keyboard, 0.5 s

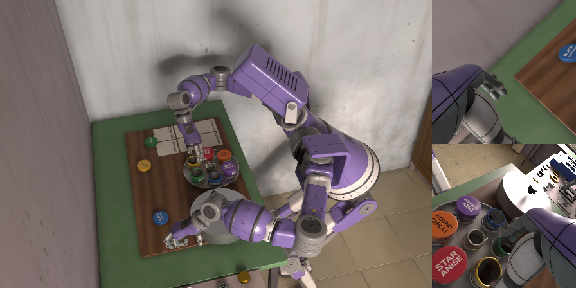R -147 1281 1401, -5 99 12, 42 13 -90, 90, tips 15 -6 124, 24 99 125, 6 99 125, -10 40 66. L -161 1280 947, 0 100 0, 100 0 1, 79, tips 15 1 125, 24 -93 126, 6 -94 126, -10 -40 66. Base. Camera 1396, -3 67 75, 100 5 0

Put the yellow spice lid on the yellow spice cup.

R> a98 f3 w11 k3 e19 l1
